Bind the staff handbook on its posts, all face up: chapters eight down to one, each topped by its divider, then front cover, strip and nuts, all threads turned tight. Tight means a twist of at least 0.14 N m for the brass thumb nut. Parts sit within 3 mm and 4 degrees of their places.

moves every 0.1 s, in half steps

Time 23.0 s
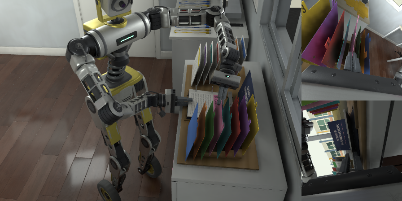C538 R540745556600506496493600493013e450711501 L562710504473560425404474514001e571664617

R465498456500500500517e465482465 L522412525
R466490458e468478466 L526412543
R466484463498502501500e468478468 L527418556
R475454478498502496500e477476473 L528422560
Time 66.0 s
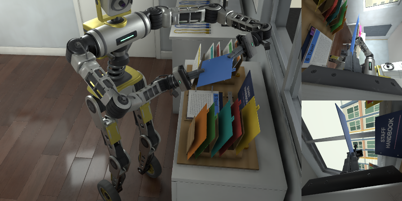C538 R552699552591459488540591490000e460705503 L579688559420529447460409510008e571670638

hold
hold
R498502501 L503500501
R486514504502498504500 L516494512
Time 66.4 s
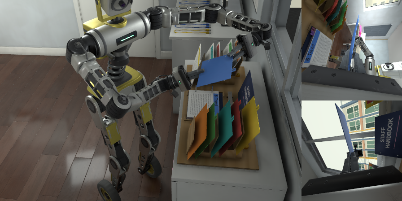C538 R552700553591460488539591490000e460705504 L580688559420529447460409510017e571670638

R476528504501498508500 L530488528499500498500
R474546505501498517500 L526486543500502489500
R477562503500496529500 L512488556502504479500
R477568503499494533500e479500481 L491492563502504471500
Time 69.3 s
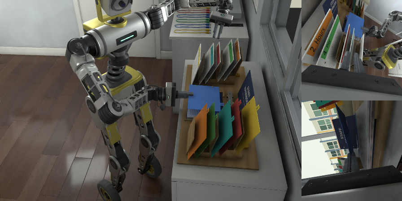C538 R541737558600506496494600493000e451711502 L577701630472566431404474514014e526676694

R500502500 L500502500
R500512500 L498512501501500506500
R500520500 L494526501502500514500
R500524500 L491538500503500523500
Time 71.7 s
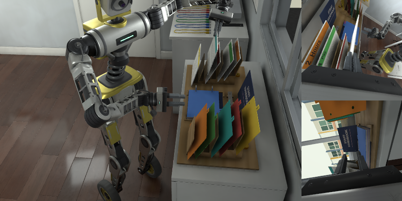C538 R530733546600503496496600493030e440706492 L575691619473567431404474513003e529675693

R520422511498504475500e518500507 L509428426
R532420519499506468500e533510520 L509432426499500503500
R536422521499506463500e539514529 L509442426501500506500
R536424521499506463500e542512532 L506466430502502514500
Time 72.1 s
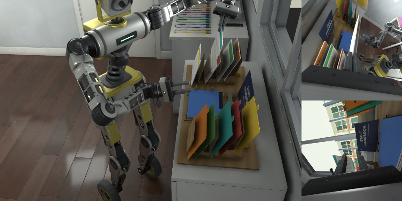C538 R538715550597478492521597492030e446707495 L577678603470566432405471513003e542671686

R533428520500506465500e543508533 L506488434503502523500
R528442518500506471500 L505508437505502531500
R519460513499504478500 L503518437505504535500
R509480505 L501522438505504535500
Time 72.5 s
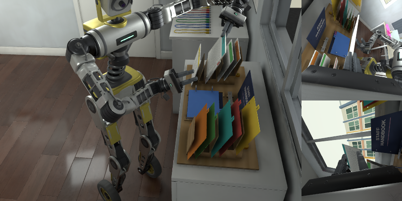C538 R543704554591460488539591490030e454709502 L578680589452559435416448514003e554667675

L501520438506504534500
R498500501500500500500 L504518439506504534500
R500500500 L504520439506504534500
L504520439506502534500
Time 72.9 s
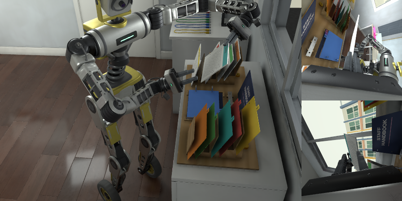C538 R543704554591460488539591490030e454709502 L578683576438549439431429514003e563666661

R500500500 L504518439506502534500
L504516439506504534500
L505516441506504534500
L503514453505502526500
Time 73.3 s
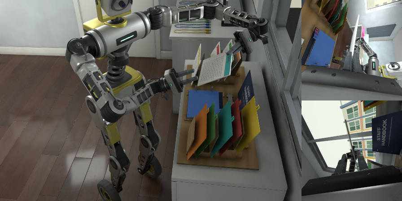C538 R543704553591460488539591490030e454709502 L579688562424532444455411511003e570668645

L501510467504502518500
L502504484502500510500
hold
hold
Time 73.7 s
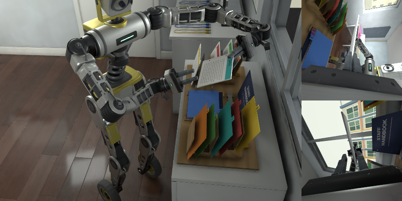C538 R543704554591460488539591490030e454709502 L580689558422528445460409509003e571670639

hold
L500498500498500501500
R504498498
R519492498
R536484497
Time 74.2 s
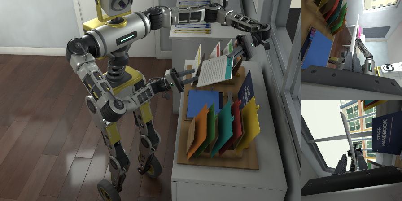C538 R545703553591460488539591490030e455708502 L580689558422528444461409510003e571670639

R543480494
R539482494
R523490497
hold
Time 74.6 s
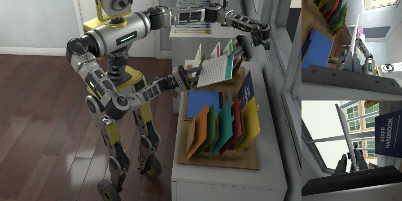C538 R552700552591460488539591490030e459706504 L580689558422528444461409510003e571670639

hold
R498500501500500500470
hold
R500500500
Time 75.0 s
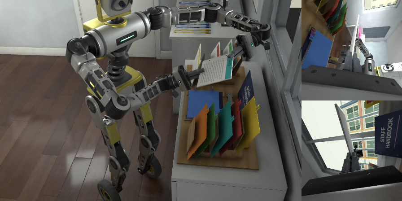C538 R552700552591460488539591490003e459706504 L580689558422528444461409510003e571670639

hold
L500500500500500500514
hold
hold
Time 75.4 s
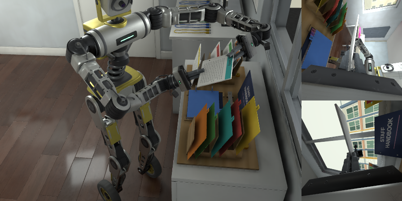C538 R552700552591460488539592490003e459706504 L580689558422528444461409510017e571670639

hold
R498502501 L501500502
R486512504499500503500e497500497 L515494515
R475528507499498507500e488504492 L531488530500500496500
R474546505501496517500e480508489 L526486545501502488500
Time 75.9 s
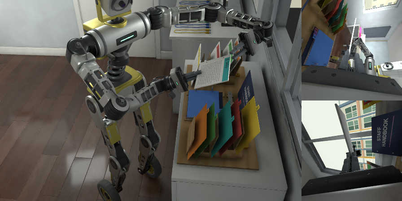C538 R549704553593464489535593491003e457707503 L584687563422530445458410510017e571669639

R477564503501496528500e476506485 L510486557502504479500
R477566503501494532500e477502484 L488492562502506471500
R477568503500494535500e479498483 L474496564503506466500
R479568503499494533500 L468498562504506463500
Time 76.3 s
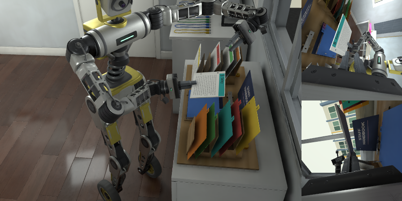C538 R544719554599489493511599492003e452707499 L581685577429548448439421510017e568666652

R479564503500494530500 L468498562504506463500
R484552503501496526500 L469496564504506463500
R490536502501496517500 L470496561504506465500
R495518502500498509500 L475498548503506472500
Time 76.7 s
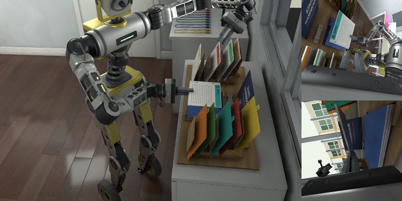C538 R541729554600506496494600493003e449707497 L574685590443567453420440511017e560665667

L484498533503504481500
L492498517502502490500
L498500505
hold
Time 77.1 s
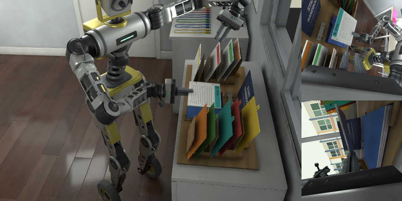C538 R541730554600506496493600493003e449707497 L572685594447571454417446511017e557666672

hold
R502510514 L500504476497500499497
R501520526 L502508449494498496500
R500522520e510512517 L504512424490496493500
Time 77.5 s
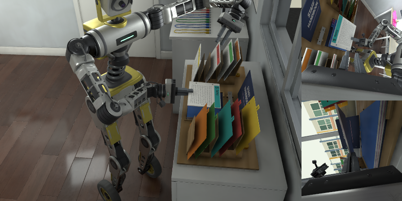C538 R541733558600506496493600493003e450710500 L573686586449571451416448512017e558666669

R501522506 L503512407488494492500
R500520500 L503514398488494492500
R499518498 L504514395488494492500e526490449
R500510500 L504514395485494491500
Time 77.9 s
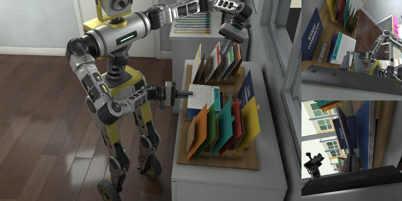C538 R541736558600506496494600493003e451711501 L573689566454569445413453513014e564664659

L504514395485494491500
L504516395487494490500
L504514395487494490500
L505512397487494490500
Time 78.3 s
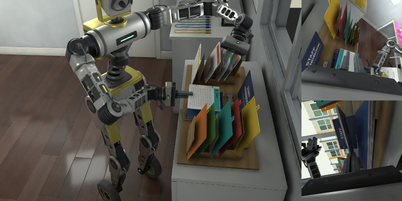C538 R541737558600506496493600493003e451711501 L574692540462566435409461515014e569664645

L505512397485494491500
L504514395485494491500e511500425
L506514395487494490500
L505512397487494490500
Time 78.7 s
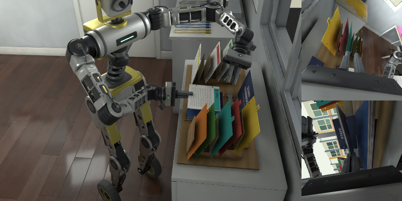C538 R541737558600506496493600493003e451712501 L575695517468561428406469515014e572664628

L506512404488494492500
L505510421490494493500
L503506446491496495500
L503502472
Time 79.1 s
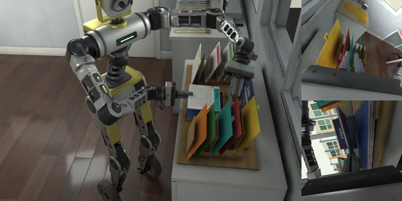C538 R541737558600506496493600493003e451712501 L575697503473558423405474514014e571666615

hold
hold
hold
R500510500 L496510502501498508500
R500522500 L494524501503498516500
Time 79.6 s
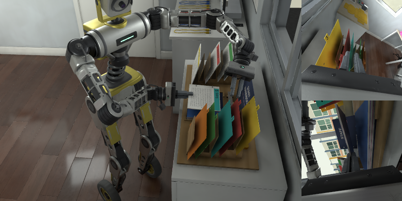C538 R541737558600506496494600493003e451712501 L575698502472557423405472513014e571667614

R500526500 L492536501503500523500
R500522500 L490544502503500527500
R500514500 L486544502503500521500
L484540503502500510500
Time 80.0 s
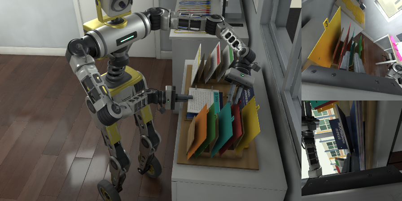C538 R541742558600506496493600493003e450714503 L573707502463553424411456512014e571674612

L484534503
L486532502
L490520502
hold
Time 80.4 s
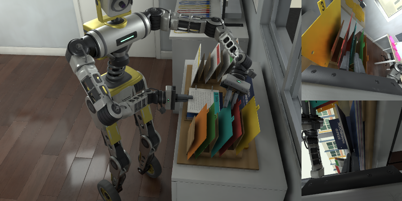C538 R541742558600506496493600493003e450714503 L570713503462553424412454512014e570677613

hold
R500500500500500500510 L500500500500500500486
hold
hold
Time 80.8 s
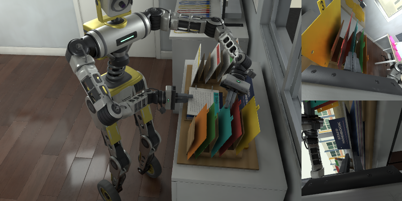C538 R541742558600506496493600493013e450714503 L570714503462553424412455512001e570677613

hold
R497498497 L500496500
R486498482e489488485 L503476503499500494500
R474498466e474482472 L507450506497500484500
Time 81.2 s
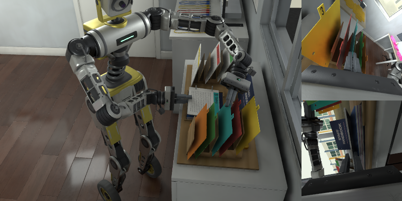C538 R539742555600506496493600493013e449713501 L570710503465554424410458512001e571675614

R463498455e462482464 L512426512496500476500
R460494454500500500517e459482461 L517410519497500473500
R467466464501500497500e467474464 L524408535498502481500
R477438482500500496500e478472470 L527414551499502492500
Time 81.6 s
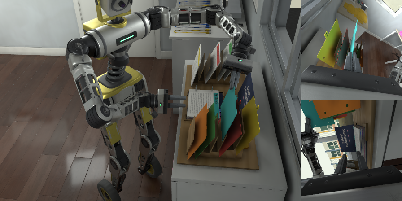C538 R531737547600505496494600493030e441708493 L575691509473558423405473513001e572664620

R500424500500504485500e500484489 L529418561
R520422511499506474500e520502511 L530422563
R531422517498506466500e531510521 L530424563
R535424520499506463500e539514529 L527432562500500504500
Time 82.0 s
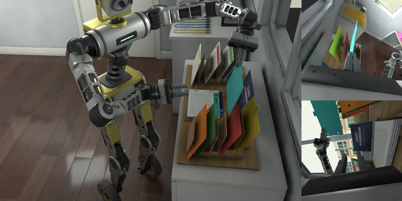C538 R536719549599485493515599492030e444707494 L581674523473557423405474514001e571659631

R536424521499506463500e542512532 L517456558501500513500
R535430520500506465500e542508532 L508486553504502520500
R526444515499506472500 L501512548506504528500
R517460510500504480500 L495528544506504534500
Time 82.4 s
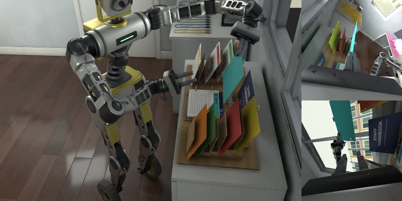C538 R542705553592462488537592490030e452709501 L583672535462554425411457514001e571659637

R509480505 L493532543507504536500
L493532543507504536500
L494532542507504536500
L495532544507506536500
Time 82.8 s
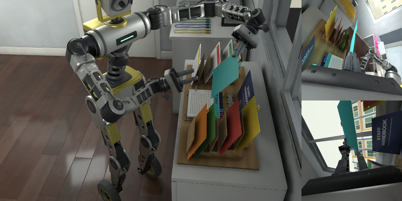C538 R543704554591460488539592491030e454709502 L581679545446545429427433513001e570664642

R500502500499500498500 L493530544507506536500
L493530543507504536500
L494530542507504536500
L496528541506504534500
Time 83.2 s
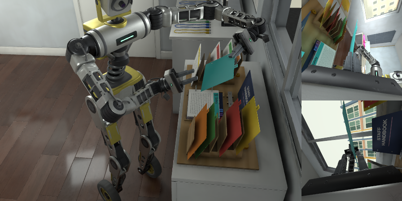C538 R543704554591459488540591490030e454709502 L580686554432531433449415511001e570669645

L497524534506502528500
L497516523504502520500
L499508512502502510500
L499502503
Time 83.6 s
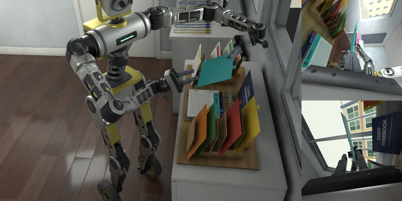C538 R543704554591459488540591490030e454709502 L580689559428524435460409510001e569672646

hold
hold
R521490497
R540482496
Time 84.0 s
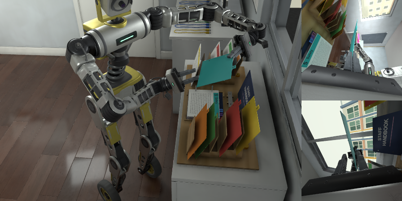C538 R545703553591459488540591490030e455709502 L579689559428525435460409510001e569672646

R543480494
R537482495
R523490497
hold
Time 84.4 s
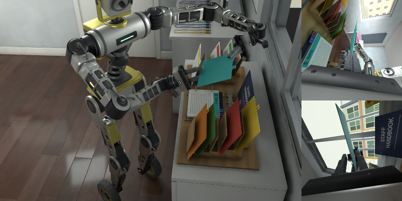C538 R553700552591459488540591490030e459707504 L579689559428525435460409510001e569672646

R500500500
R498500501501500502470
hold
hold
